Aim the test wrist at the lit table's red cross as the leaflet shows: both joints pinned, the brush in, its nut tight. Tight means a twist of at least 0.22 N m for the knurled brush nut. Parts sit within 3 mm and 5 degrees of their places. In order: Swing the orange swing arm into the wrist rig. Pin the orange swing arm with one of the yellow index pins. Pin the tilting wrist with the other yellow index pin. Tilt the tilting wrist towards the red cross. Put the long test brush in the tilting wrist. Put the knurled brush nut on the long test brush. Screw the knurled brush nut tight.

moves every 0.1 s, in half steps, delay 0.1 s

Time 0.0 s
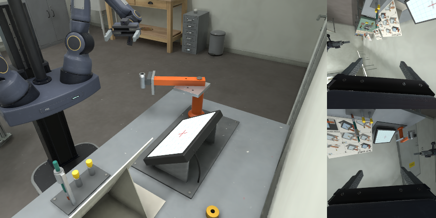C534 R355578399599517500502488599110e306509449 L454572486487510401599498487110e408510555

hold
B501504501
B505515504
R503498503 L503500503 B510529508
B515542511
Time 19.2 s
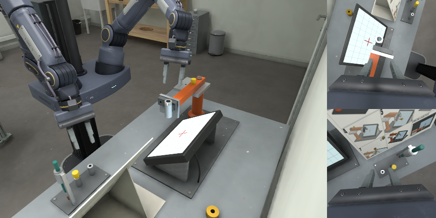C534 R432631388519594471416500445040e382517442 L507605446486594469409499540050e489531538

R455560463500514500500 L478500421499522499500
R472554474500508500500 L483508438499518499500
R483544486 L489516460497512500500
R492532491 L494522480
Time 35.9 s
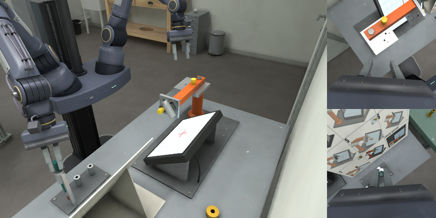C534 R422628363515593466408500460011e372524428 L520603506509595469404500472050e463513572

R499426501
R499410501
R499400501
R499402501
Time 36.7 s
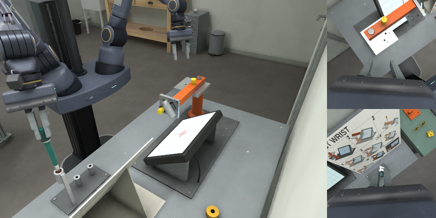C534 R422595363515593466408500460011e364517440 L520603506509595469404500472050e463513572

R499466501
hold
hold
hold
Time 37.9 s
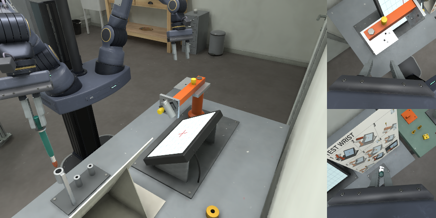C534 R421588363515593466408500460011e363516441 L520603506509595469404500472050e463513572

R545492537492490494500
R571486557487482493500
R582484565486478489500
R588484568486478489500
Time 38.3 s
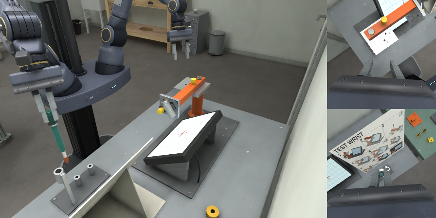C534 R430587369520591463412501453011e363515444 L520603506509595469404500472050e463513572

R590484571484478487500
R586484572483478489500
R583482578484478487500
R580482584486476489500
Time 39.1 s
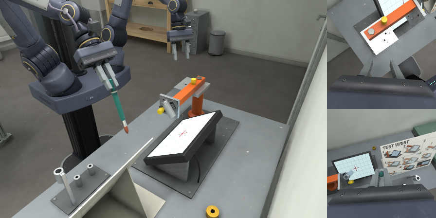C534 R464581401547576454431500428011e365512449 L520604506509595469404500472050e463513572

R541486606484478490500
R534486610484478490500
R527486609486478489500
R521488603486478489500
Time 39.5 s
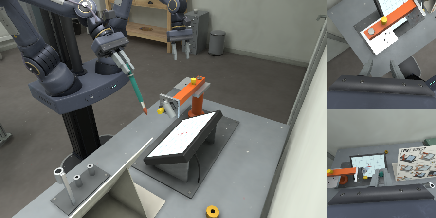C534 R473578423560566455443496418011e365511452 L520604506509595469404500472050e463513572

R518490592487480490500
R520498574490484493500
R520506557492488494500
R517514531e528502489
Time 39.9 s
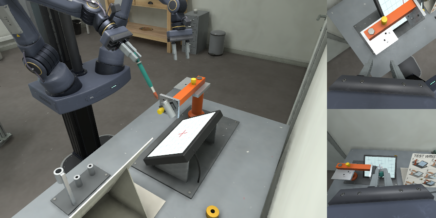C534 R478576442570558459455492411011e366511453 L520603506509595469404500472050e463513572

R511516509
R506512497
R499504499499498499500
R497500500
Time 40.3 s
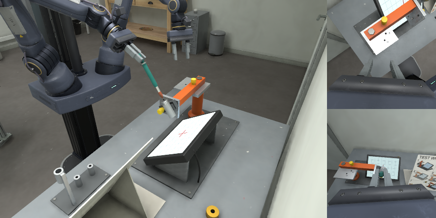C534 R481579445572556459457490410011e371511452 L520604506509595469404500472050e463513572

R497498500
hold
hold
R501508496
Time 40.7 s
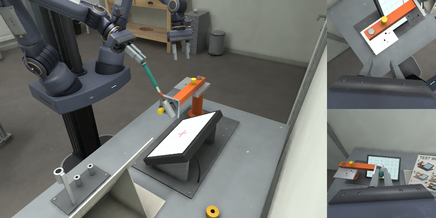C534 R481579445573556460457490410011e371511452 L520604506509595469404500472050e463513572

R506518492
R511528486
R516532484
R520538486
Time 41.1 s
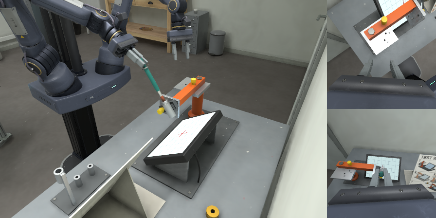C534 R483584443572556459457490410011e374512451 L520604506509595469404500472050e463513572

R521540487
R521542484
R524544482
R528550480
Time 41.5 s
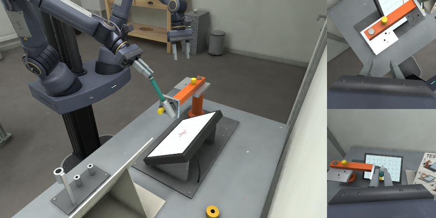C534 R488593440573556459457490410011e383514448 L520604506509595469404500472050e463513572

R533556476
R533558476
R531556477
R523544483
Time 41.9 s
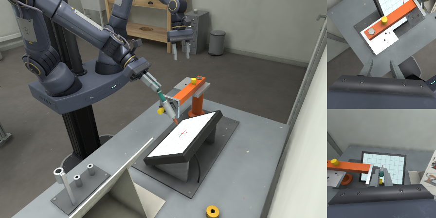C534 R495604435573556460457490410011e395519442 L520604506509595469404500472050e463513572

R516532487
R507518493
R504510496
hold
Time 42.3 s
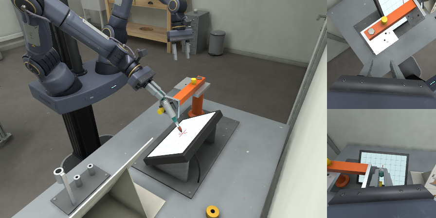C534 R499611433573555460458490410011e401524439 L520604506509595469404500472050e463513572

hold
hold
R497500500500502500523
hold
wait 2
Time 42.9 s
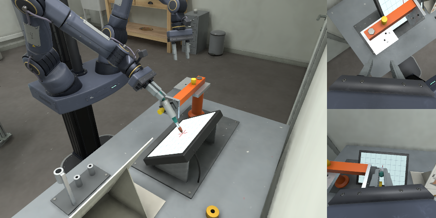C534 R499611433573555459457490410015e402525438 L520604506509595469404500472050e463513572

hold
hold
R491486506
R477464514
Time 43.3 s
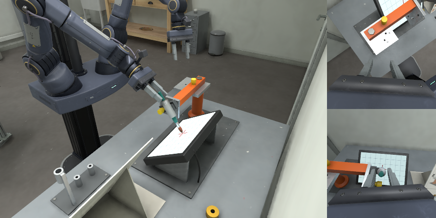C534 R499611433572555459457490410034e402525439 L520604506509595469404500472050e463513572

R455444511500500506500
R431434496504500516500
R415440471507500524500
R410454452508500528500
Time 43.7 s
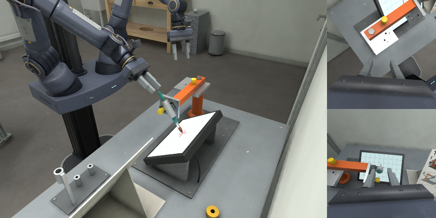C534 R491601434569559459457489410034e390517443 L520604506509595469404500472050e463513572

R405466433508502531500
R408476428510502530500
R410482423510500530500
R410484421510500533500
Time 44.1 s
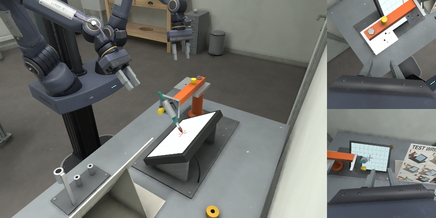C534 R472594422556574463459486410034e371513447 L520604506509595469404500472050e463513572

R411486422510500533500
R413486423508500531500
R417486428508500528500
R421486432507500527500
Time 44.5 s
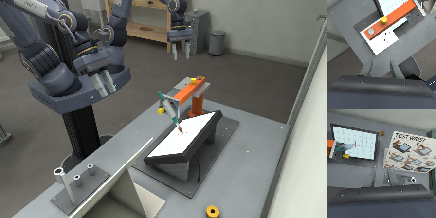C534 R454591405538587468462483409034e362513448 L520604506509595469404500472050e463513572

R435490443506500523500
R445490453504502518500
R463494469504502513500
R480496486501500507500
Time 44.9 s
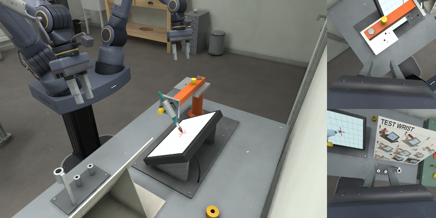C534 R441588393523593473465482408034e361514447 L520603506509595469404500472050e463513572

hold
hold
hold
B503500502
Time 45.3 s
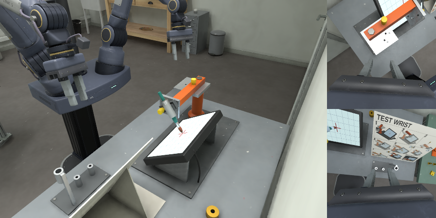C534 R438588391520594473466481408034e362514446 L520603506509595469404500472050e463513572

B511498507
B524495514
B537493521
B547492527
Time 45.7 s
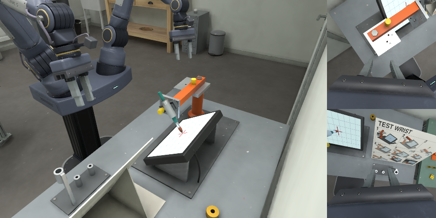C534 R446588388521594474468481407034e366514442 L525603505510594469405500469050e465513570

B555491533
B561490536
B565490538
B566489538
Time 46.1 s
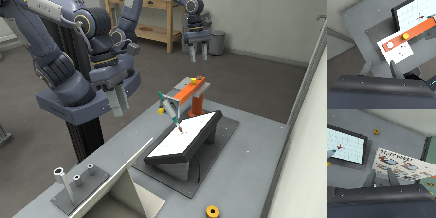C534 R476588376523594476477481404034e389514424 L543603500513595470408500460050e477513560

B563490537
B558490534
B550492530
B540493524
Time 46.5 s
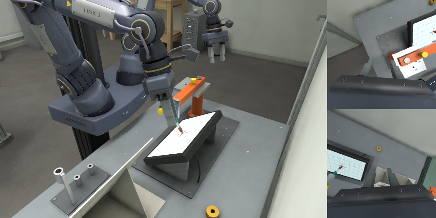C534 R509588367526594479487481403034e418514405 L563604497516595472413500451050e491513550

B528495516
B515497509
hold
hold
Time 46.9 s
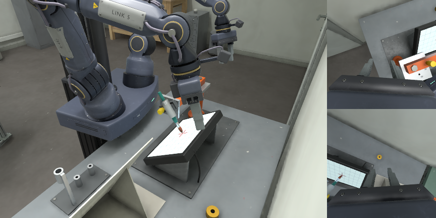C534 R522588364526594480491481402034e433514398 L571604497517595473415500447050e498513546

hold
hold
hold
hold
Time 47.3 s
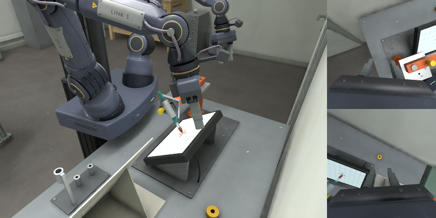C534 R522588364527594480491481402034e433514398 L571604497517595472415500447050e498513546

hold
R504524496503500503500
R511554489504500507500
R520582483507500510500
